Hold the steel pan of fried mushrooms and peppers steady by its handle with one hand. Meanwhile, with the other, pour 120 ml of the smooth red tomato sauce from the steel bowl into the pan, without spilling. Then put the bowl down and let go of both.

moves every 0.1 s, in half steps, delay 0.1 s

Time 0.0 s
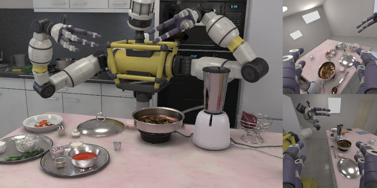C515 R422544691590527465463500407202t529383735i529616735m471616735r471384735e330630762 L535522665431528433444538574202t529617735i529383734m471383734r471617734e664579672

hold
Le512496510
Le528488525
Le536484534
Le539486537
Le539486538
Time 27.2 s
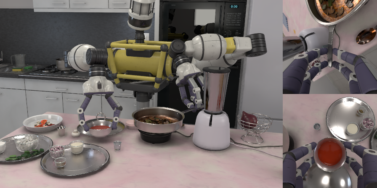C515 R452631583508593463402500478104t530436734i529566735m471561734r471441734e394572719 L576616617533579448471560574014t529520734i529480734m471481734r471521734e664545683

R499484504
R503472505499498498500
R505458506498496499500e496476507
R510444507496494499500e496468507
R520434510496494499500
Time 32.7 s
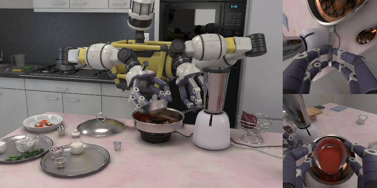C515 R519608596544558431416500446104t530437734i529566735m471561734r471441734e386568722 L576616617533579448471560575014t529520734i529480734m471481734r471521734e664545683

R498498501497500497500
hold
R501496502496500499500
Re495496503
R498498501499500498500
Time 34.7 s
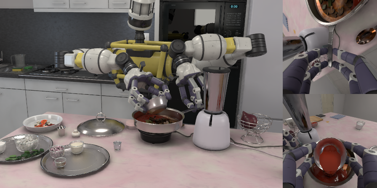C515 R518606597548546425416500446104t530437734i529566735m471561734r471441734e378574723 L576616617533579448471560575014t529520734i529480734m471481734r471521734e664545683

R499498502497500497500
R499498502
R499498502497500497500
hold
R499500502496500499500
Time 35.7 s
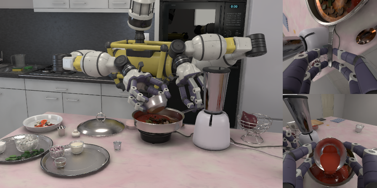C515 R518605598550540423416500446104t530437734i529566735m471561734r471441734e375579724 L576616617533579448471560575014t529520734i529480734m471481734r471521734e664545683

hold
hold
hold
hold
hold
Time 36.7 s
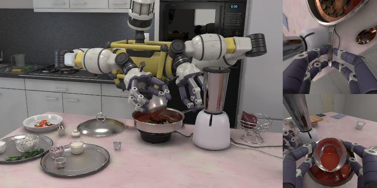C515 R518607597547550427416500445104t530437734i529566735m471561734r471441734e379573723 L576616617533579448471560574014t529520734i529480734m471481734r471521734e664545683

R508504488528502519500
R510498486528500519500
R510488486528500519500
R508480488524502517500
R508484494513504512500
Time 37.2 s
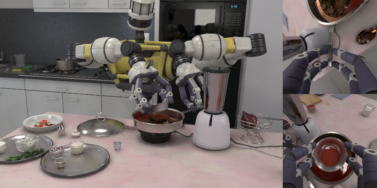C515 R520608594539572443417501445104t530437734i529566735m471561734r471441734e400562720 L576616617533579449471560574014t529520734i529480734m471481734r471521734e664545683

R504492499503504505500
hold
hold
hold
hold
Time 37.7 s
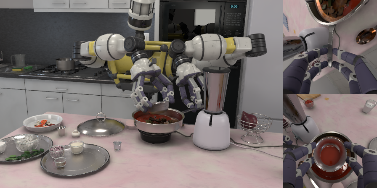C515 R520607594534578447416500446104t530437734i529566735m471561734r471441734e408559719 L576616617533579448471560575014t529520734i529480734m471481734r471521734e664545683

hold
hold
hold
R490494499
R478490498502502501500
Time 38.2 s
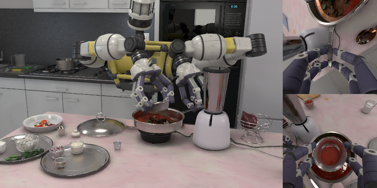C515 R520606594534578447416500446104t530437734i529566735m471561734r471441734e408559719 L576616617533579448471560575014t529520734i529480734m471481734r471521734e664545683

R459482496504504501500
R445476494505506504500
R424472490507508504500 Lt500491497m500513495
R410476488509510505500
R400484485509512505500
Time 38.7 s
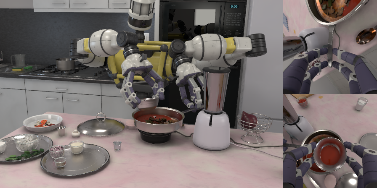C515 R505601592529581448413500451104t530437734i529566735m471561734r471441734e404556721 L576616617533579448471560574014t529520734i529480734m471481734r471521734e664545683

R399494483511512505500
R395500480511512505500
R396506478511514505500
R402522479513516506500
R410538480512516508500
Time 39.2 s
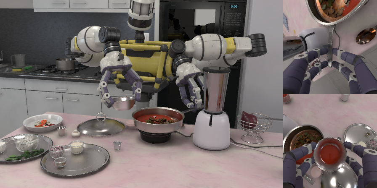C515 R479600588522586453408501460104t530437734i529566735m471561734r471441734e397555723 L576615617533579448472560575014t529520734i529480734m471481734r471521734e665545684

R419558478512516508500
R428570481511518505500
R441582483510516507500
R453586482508512507500
R469588485505510506500
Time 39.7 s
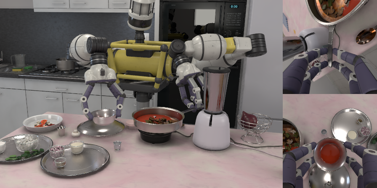C515 R456619582512592462403502474104t530437734i529566735m471561734r471441734e398561720 L576615617533579448472560575014t529520734i529480734m471481734r471521734e665545683

R481580488
R496560493499502502500
R501546496
R503530497
R501520498
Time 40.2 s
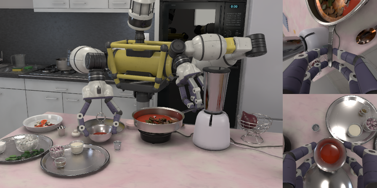C515 R452636580509593464403501477104t530437734i529566735m471561734r471441734e399571718 L576616617533579448472560575014t529520734i529480734m471481734r471521734e665545683

hold
R500502500
hold
hold
R500502500t500510499i500486499m500489499r500509499 Lt500494498i500509497m500510496r500489496
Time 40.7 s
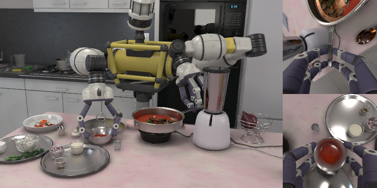C515 R452639579509593463403500478104t530437734i529566735m471561734r471441734e399572718 L576616617533579448472560575014t529520734i529480734m471481734r471521734e664545683

Rt500503500i500495500m500496500r500503500 Lt500498499i500503499m500503499r500496499
Rt500499500i500501500m500501500r500499500 Lt500501500i500499500m500499500r500501500
Rt500497500i500503500m500503500r500497500 Lt500503500i500497500m500497500r500503500
Rt500496500i500505500m500505500r500495500 Lt500505500i500495500m500495500r500505500
Rt500485500i500515500m500517500r500481500 Lt500514500i500486500m500485500r500514500
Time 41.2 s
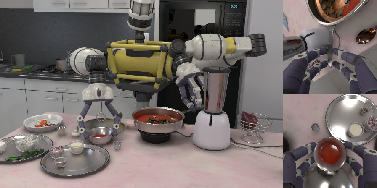C515 R452639579509593463403500478109t530434734i529568735m471563734r471439734e399572718 L576615617533579449471560575019t529522734i529478734m471479734r471523734e665545683

Rt500488500i500512500m500515500r500483500 Lt500512500r500511500
Ri500505500m500510500r500489500 Li500492500
Rt500499500
Rt500501500
hold
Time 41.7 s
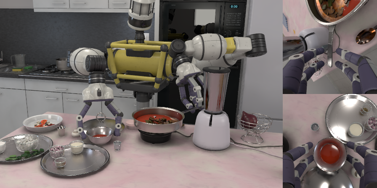C515 R452639579509593463403500477132t530422734i529579735m471578735r471422734e399572718 L576615617533579449471560575044t529535734i529466734m471465734r471535734e665545684

hold
hold
R499490502 L496490507
R498478506 L492478514
R497456512 L484460527e486470504
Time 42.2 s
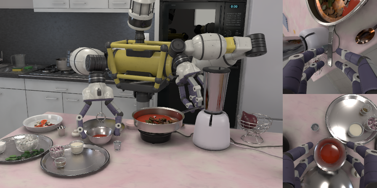C515 R452638580509593463403500477131t530422734i529578735m471578735r471422734e399572718 L576614617532580449471560575044t529535734i529466734m471465734r471535734e664545684

R494440519498502499500 L477444537
R492426535492500498500 L470428545
R489422551487500496500 L466420552
R485430558483500495500e385452550 L470428545e470448510
R483442564481498494500 L477442537
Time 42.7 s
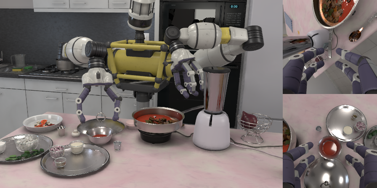C515 R451622587508590457402499479131t530422734i529578735m471578735r471422734e384562724 L569598628532579448472560575044t529535734i529466734m471465734r471535734e660535685

R485452564481496492500 L482458526
R486458561484496491500 L486470519
R488468547488498492500 L493482510
R493478529493498496500
R499490512499498498500
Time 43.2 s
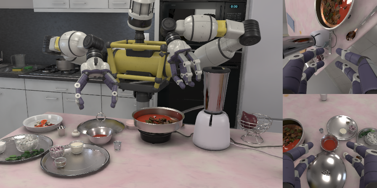C515 R447607603512579439402499479131t530422734i529578735m471578735r471422734e357553739 L565587635532579448471560575044t529535734i529466734m471465734r471535734e656528687

R501500504 L500502500
R500502500
hold
hold
hold
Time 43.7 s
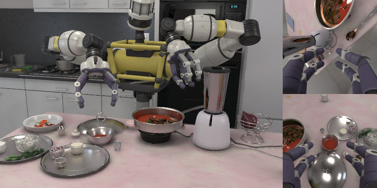C515 R447607604514579440402500478131t530422734i529578735m471578735r471422734e355553740 L565587635532579449471560575044t529535734i529466734m471465734r471535734e655527687

hold
hold
hold
hold
hold
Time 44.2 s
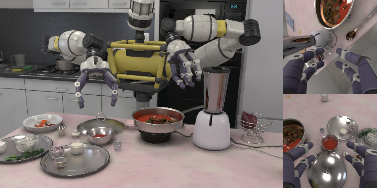C515 R447607604514579440402500478131t530422734i529578735m471578735r471422734e355553740 L565588635533580449471560575044t529535734i529466734m471465734r471535734e655527687

hold
hold
hold
hold
hold
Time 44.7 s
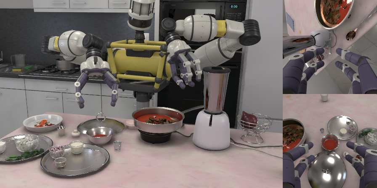C515 R447607604514579440402500478131t530422734i529578735m471578735r471422734e355553740 L565588635532580449471560575044t529535734i529466734m471465734r471535734e655527687

hold
hold
hold
hold
hold
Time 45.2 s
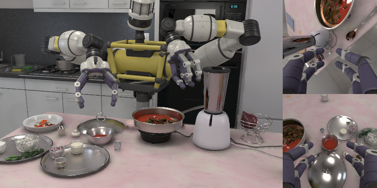C515 R447607604514579440402500478131t530422734i529578735m471578735r471422734e355553740 L565588635532580449471560575044t529535734i529466734m471465734r471535734e655527687

done
